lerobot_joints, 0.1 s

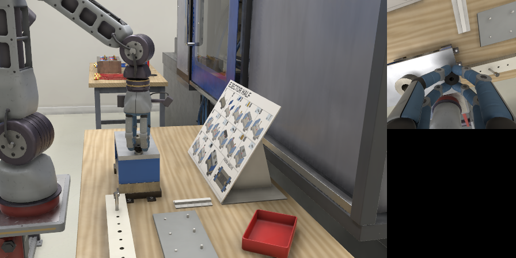R joints 20 -7 131 0 56 84, 610 -108 1000, 0 0 -100, -24 -97 0, 0, tips 19 -7 145, 18 9 146, -18 7 145, -18 -8 145. Torso joints 322. Base. Camera 504 -1166 1353, 23 93 -28, 97 -23 2
{"j1.pos": 19.6, "j2.pos": -7.2, "j3.pos": 131.2, "j4.pos": -0.2, "j5.pos": 56.2, "j6.pos": 84.2, "grip.pos": 0, "thumb_x.pos": 19.2, "thumb_y.pos": -6.7, "thumb_z.pos": 145.0, "index_x.pos": 18.4, "index_y.pos": 8.5, "index_z.pos": 145.7, "middle_x.pos": -18.4, "middle_y.pos": 7.5, "middle_z.pos": 145.2, "ring_x.pos": -18.4, "ring_y.pos": -7.7, "ring_z.pos": 145.4, "t1.pos": 321.7, "forward.pos": 0.0, "left.pos": 0.0, "turn_left.pos": 0.0}

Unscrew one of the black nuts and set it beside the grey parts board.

{"j1.pos": 20.0, "j2.pos": -7.4, "j3.pos": 131.2, "j4.pos": 0.2, "j5.pos": 56.0, "j6.pos": 51.0, "grip.pos": 0, "thumb_x.pos": 18.9, "thumb_y.pos": 1.2, "thumb_z.pos": 140.8, "index_x.pos": 18.4, "index_y.pos": -7.1, "index_z.pos": 138.3, "middle_x.pos": -18.4, "middle_y.pos": -5.4, "middle_z.pos": 138.8, "ring_x.pos": -18.4, "ring_y.pos": 6.1, "ring_z.pos": 138.9, "t1.pos": 321.8, "forward.pos": 0.0, "left.pos": -0.1, "turn_left.pos": 0.0}
